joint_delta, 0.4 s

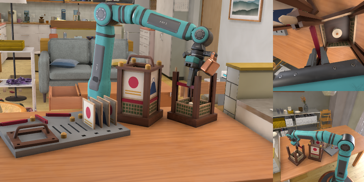R joints -30 1 102 -17 81 16, 602 239 188, 9 -28 -96, -29 91 -29, 14. Camera 1846 -696 519, -86 45 -24, 46 89 3

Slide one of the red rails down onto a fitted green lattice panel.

R476514521434499549499
